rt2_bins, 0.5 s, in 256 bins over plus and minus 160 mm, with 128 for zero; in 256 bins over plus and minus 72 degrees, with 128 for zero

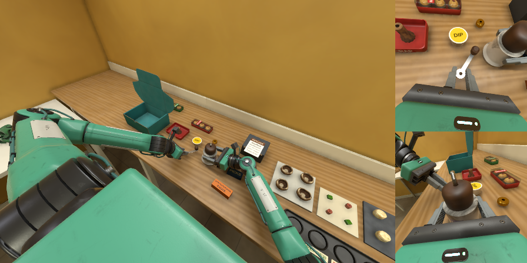R 544 289 58, -2 97 -25, 100 3 0, 73. L 478 408 46, 63 -13 -77, -19 -98 1, 21. Base. Head 37 44. Camera 121 53 689, 57 42 -70, 60 -80 0

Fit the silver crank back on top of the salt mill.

0 128 128 128 128 128 128 104 138 107 223 128 128 123 228 128 128 128 128 128
